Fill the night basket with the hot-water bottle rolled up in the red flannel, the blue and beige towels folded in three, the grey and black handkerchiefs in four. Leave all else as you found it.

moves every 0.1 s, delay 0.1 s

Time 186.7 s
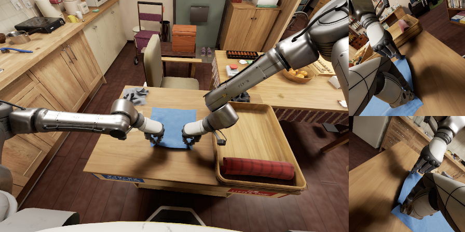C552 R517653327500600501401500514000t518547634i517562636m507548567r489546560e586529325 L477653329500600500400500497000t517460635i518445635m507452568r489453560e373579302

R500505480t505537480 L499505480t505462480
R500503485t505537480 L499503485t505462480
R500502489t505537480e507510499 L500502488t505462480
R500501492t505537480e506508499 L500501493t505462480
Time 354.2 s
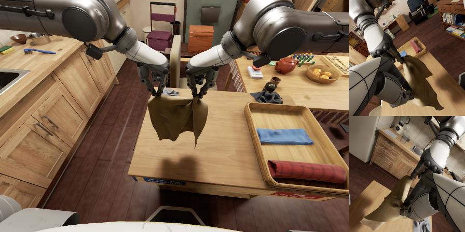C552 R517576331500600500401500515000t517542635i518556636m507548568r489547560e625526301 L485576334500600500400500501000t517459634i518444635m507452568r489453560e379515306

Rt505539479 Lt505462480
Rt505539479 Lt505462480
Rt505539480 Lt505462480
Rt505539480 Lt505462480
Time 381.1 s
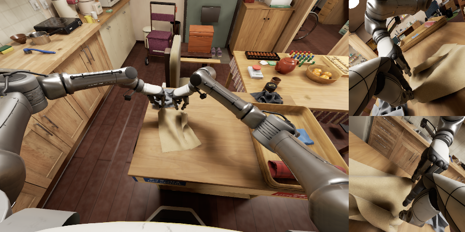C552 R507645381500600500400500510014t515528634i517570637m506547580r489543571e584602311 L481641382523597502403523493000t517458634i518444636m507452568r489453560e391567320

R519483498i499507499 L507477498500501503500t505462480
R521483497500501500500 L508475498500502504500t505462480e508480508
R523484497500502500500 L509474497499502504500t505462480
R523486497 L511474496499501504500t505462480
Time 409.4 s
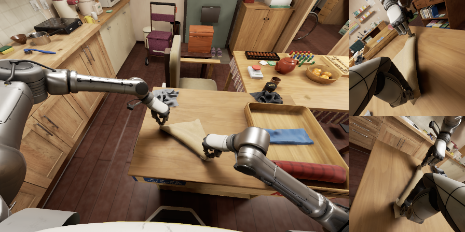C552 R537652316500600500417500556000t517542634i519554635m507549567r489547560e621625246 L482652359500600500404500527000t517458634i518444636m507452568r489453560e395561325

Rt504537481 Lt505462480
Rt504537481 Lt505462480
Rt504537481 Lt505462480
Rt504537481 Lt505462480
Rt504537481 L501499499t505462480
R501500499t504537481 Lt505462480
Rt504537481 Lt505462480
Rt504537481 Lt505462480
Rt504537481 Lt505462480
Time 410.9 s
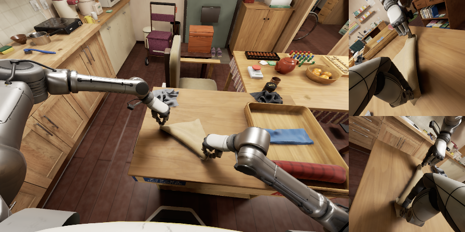C552 R538652316500600500417500556009t516533634i517569636m507547576r489544568e622625246 L482652359500600500404500527000t517458634i518444636m507452568r489453560e395561325

Rt499494500i499505500m500499504r500499504 Lt505462480
Rt500499500m499500502 Lt505462480
Ri500498500 Lt505462480
Lt505462480
Lt505462480
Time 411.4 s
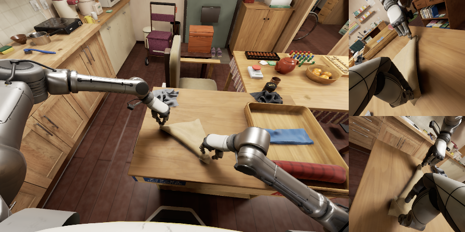C552 R538652316500600500417500556017t515527634i516574635m506547580r489543572e622625246 L482652359500600500404500527000t517458634i518444636m507452568r489453560e395561325

Lt505462480
R499498499 Lt505462480
R500494499 Lt505462480
R500489500500499499500 Lt505462480
R500483501500497499500 Lt505462480
R501479502500496500500 Lt505462480
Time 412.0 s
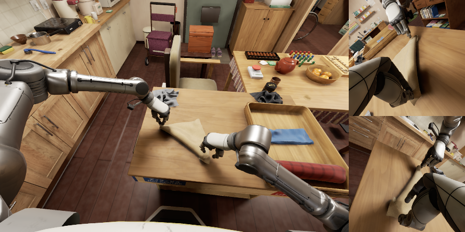C552 R538647316501600500416501554017t515527634i516574635m506547580r489543572e623623250 L482652359500600500404500527000t517458634i518444636m507452568r489453560e395561325

R501476506500494500500 Lt505462480
R501474512500492500500 Lt505462480
R500476518500490500500 Lt505462480
R501479523500489500500e503481533 Lt505462480
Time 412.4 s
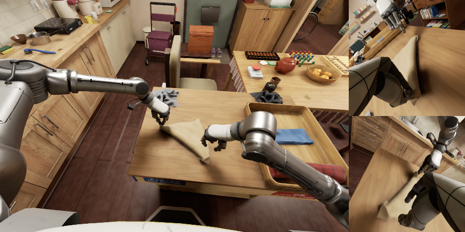C552 R538637321501600500410501544017t515527634i516574635m506547580r489543572e626615261 L482652359500600500404500527000t517458634i518444636m507452568r489453560e395561325

R501483526500488500500 Lt505462480
R500487527500488501500 Lt505462480
R499492528500488501500 Lt505462480
R499497529500488500500 Lt505462480
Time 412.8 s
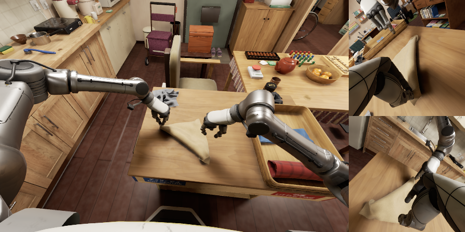C552 R538632333500600500404500527017t515527634i516574635m506547580r489543572e626608274 L482652359500600500404500527000t517458634i518444636m507452568r489453560e395561325

R497500530500488500500 Lt505462480
R494501530500489500500 Lt505462480
R493502529500489500500 Lt505462480
R492503528501490500500 Lt505462480
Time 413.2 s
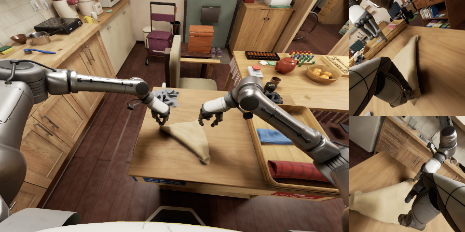C552 R536633346500600499400500509017t515527634i516574635m506547580r489543572e620603287 L482652359500600500404500527000t517458634i518444636m507452568r489453560e395561324

R492503528501491500500 Lt505462480
R492504528501491500500 L500499499t505462480
R493507526500492500500 Lt505462480
R494510523500493500500 Lt505462480
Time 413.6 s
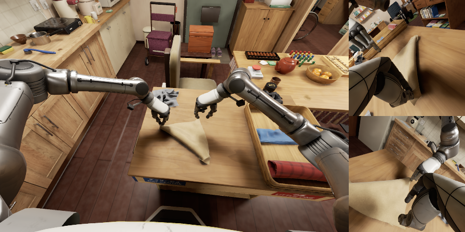C552 R533636359500600499400500495017t515527634i516574635m506547580r489543572e612600297 L482652359500600500404500527000t517458634i518444636m507452568r489453560e395561324

R495510520501495500500 Lt505462480
R496509515501497500500 Lt505462480
R497507510501498500500 Lt505462480
R498504507501498500500 Lt505462480
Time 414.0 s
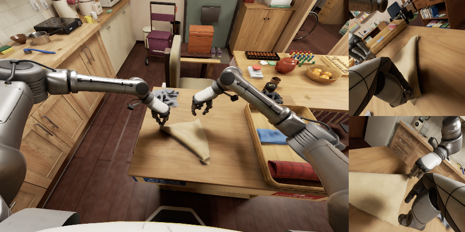C552 R531640366500600499401500489017t515527634i516574635m506547580r489543572e606600302 L482652359500600500404500527000t517458634i518444636m507452568r489453560e395561324

R498502503 Lt505462480
Lt505462480
Lt505462480
Lt505462480
Lt505462480
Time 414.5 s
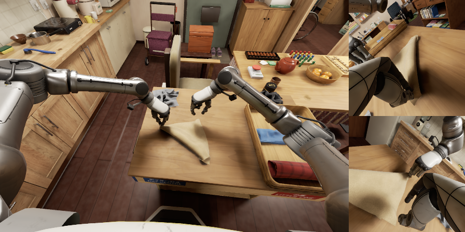C552 R530641367500600500401500488017t515527634i516574635m506547580r489543572e605600303 L482652359500600500404500527000t517458634i518444636m507452568r489453560e395561324

Lt505462480
Lt505462480
R499501499500499500500 Lt505462480
R498504498500498500500 Lt505462480
R496506497500497501500 Lt505462480
R495508497500496501500 Lt505462480
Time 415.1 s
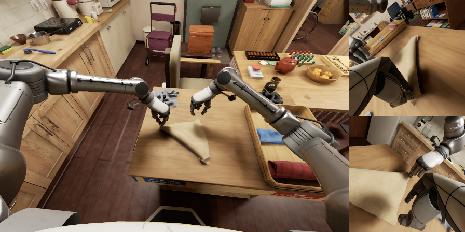C552 R529642367499600500401499485017t515527634i516574635m506547580r489543572e604600303 L482652359500600500404500527000t517458634i518444636m507452568r489453560e395561324

R495511497500496501500 Lt505462480
R494514496500496501500 Lt505462480
R495515497500496501500 Lt505462480
R497515498500497501500 Lt505462480
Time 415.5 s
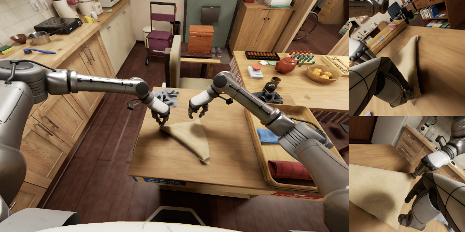C552 R527649366498600500402498479017t515527634i516574635m506547580r489543572e601603303 L482652359500600500404500527000t517458634i518444636m507452568r489453560e395561324

R498514498500498500500 Lt505462480
R499513499 Lt505462480
R499511499500499500500 Lt505462480
R500510499 Lt505462480
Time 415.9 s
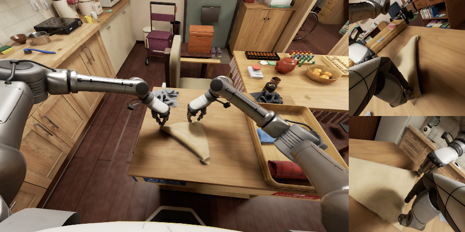C552 R526655366498600499403498477017t515527634i516574635m506547580r489543572e599605303 L482652359500600500404500527000t517458634i518444636m507452568r489453560e395561324

R500507499 Lt505462480
R500504499 Lt505462480
Lt505462480
R500500498 Lt505462480
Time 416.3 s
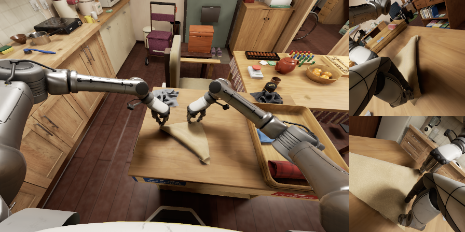C552 R526657366498600499403498477017t515527634i516574635m506547580r489543572e598606302 L482652359500600500404500527000t517458634i518444636m507452568r489453560e395561324

Lt505462480
Lt505462480
Rt500502500i500499500 Lt505462480
R499502499t501505500i500495500 Lt505462480
R498503499 Lt505462480
R498504498t501505500i500495500 Lt505462480
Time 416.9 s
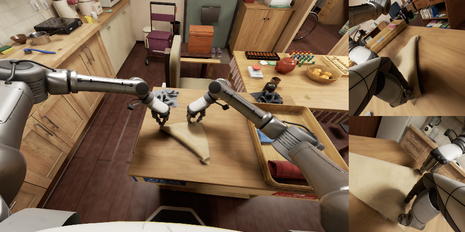C552 R526657366498600499403498477013t515529634i516571635m506547580r489543572e598606303 L482652359500600500404500527000t517458634i518444636m507452568r489453560e395561324

R498504498t501505500i500495500 Lt505462480
R497504498t500500499i500495500 Lt505462480
R497503498i500495500 Lt505462480
R497502498i501495500 Lt505462480
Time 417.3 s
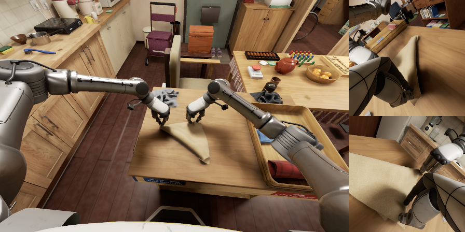C552 R525657366499600500403499477011t515529634i517565636m506547580r489543572e597606303 L482652359500600500404500527000t517458634i518444636m507452568r489453560e395561325

R497502498t500499500i501494500 Lt505462480
R498502498i501494500 Lt505462480
R498502498i501494500 Lt505462480
R498502498i501494499 Lt505462480
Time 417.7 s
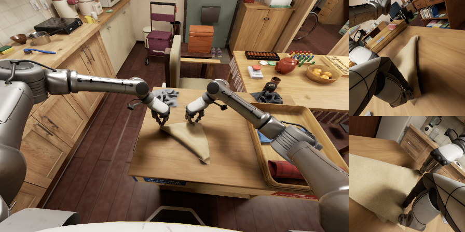C552 R524657366498600499403498477009t515527634i518558636m506547580r489543572e597606303 L482652359500600500404500527000t517458634i518444636m507452568r489453560e395561324

R498502498i501494498 Lt505462480
Rt501507499i501493498 Lt505462480
Rt502522494i503482492m501500497r500500497 Lt505462480
Rt504534488i506471484 Lt505462480
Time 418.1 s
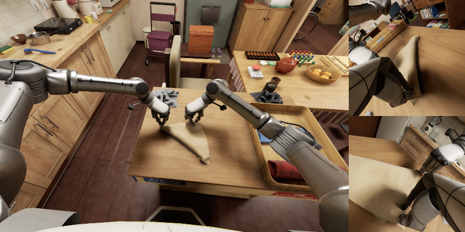C552 R523657365498600499403498477000t516532633i519549633m506547579r489543571e597606303 L482652359500600500404500527000t517458634i518444636m507452568r489453560e395561324

Rt504534486i507470481m500500496r500500497 Lt505462480
Rt504534486m500500497r500500497 Lt505462480
Rt504534486i507470481m500500497r500500497 Lt505462480
Rt504536485i507468479m500500497r500500497 Lt505462480
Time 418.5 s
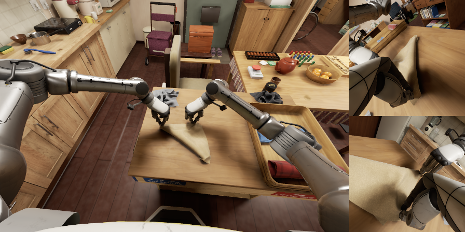C552 R523657365498600499403498477000t516534633i519549633m507547575r489543566e597606303 L482652359500600500404500527000t517458634i518444636m507452568r489453560e395561324

R500502499t504536485m500500497r500501497 Lt505462480
Rt504537484m500500497r500501497 Lt505462480
Rt504537484m500500497r500501497 Lt505462480
Rt504537484m500500497 Lt505462480
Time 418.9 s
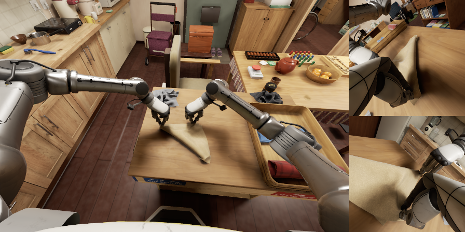C552 R523657365498600499403498477000t516535633i519549634m507547571r489544563e597606303 L482652359500600500404500527000t517458634i518444636m507452568r489453560e395561324

Rt504537484m500501497r500501498 Lt505462480
Rt504537484 Lt505462480
R501500499t504537484m500501499r500502499 L500498499500499500500t505462480
R501497498500501500500t504537484 L500497499t505462480
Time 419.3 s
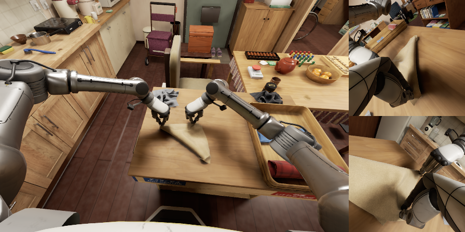C552 R523657365498600499403498477000t516535633i519549634m507548568r489546561e597606303 L482652359500600500403500526000t517458634i518444636m507452568r489453560e395561324

R500494498501502500500t504537484 L500495499500498500500t505462480
R500491498501503500500t504537483 L500494499500497500500t505462480
R500487497500503500500t504537483 L500493499500497500500t505462480
R500485497500504499500t504536483 L500492499500496500500t505462480
